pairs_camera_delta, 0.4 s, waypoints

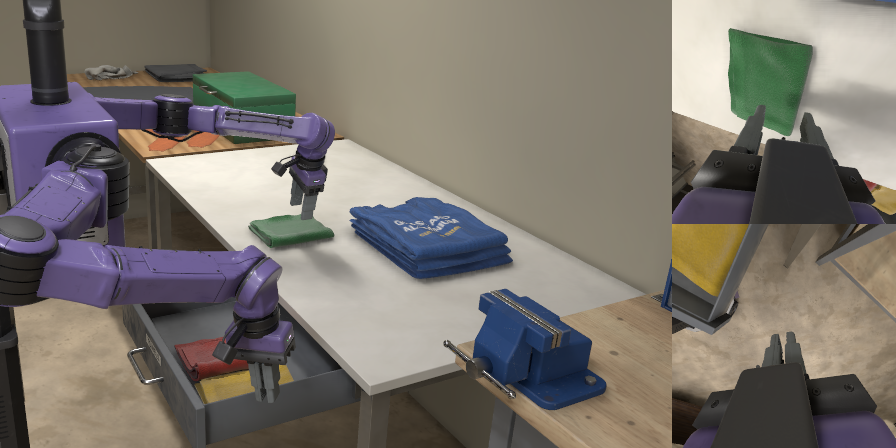R -109 265 1200, 7 90 43, 96 6 -29, 9. L -84 -40 1843, -17 81 57, 45 58 -68, 52. Base. Camera 1546, 5 -93 -37

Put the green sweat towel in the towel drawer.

R: position x=+0 y=+0 z=+0 rotation rx=+0.0 ry=+0.1 rz=+0.1 grip=+1 | L: position x=-2 y=+72 z=+26 rotation rx=+0.0 ry=+0.4 rz=+0.2 | base forward=+0 left=+0 turn_left=+0.0
